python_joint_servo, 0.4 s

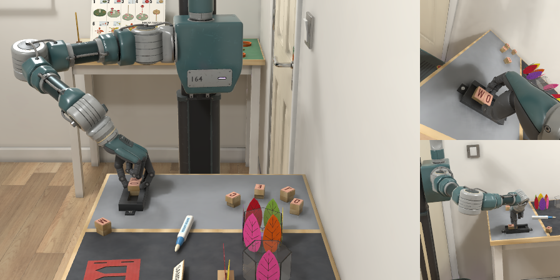R joints 87 73 -101 109 117 -55 -61, 436 -208 40, 0 0 -100, 9 100 0, 27, tips 15 25 124, 23 67 125, 6 67 125, -10 43 56, -22 41 51. Torso joints 619. Base. Camera 1804 -141 676, -93 9 -36, 9 100 0
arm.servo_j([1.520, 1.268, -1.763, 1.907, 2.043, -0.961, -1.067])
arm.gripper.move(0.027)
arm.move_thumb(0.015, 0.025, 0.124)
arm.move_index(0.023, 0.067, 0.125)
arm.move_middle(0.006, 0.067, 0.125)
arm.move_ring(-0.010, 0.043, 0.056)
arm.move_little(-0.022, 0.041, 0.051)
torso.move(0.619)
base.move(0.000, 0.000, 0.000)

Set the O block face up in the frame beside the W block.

arm.servo_j([1.519, 1.267, -1.763, 1.907, 2.041, -0.961, -1.065])
arm.gripper.move(0.034)
arm.move_thumb(0.015, 0.022, 0.124)
arm.move_index(0.023, 0.072, 0.125)
arm.move_middle(0.006, 0.071, 0.125)
arm.move_little(-0.021, 0.041, 0.052)
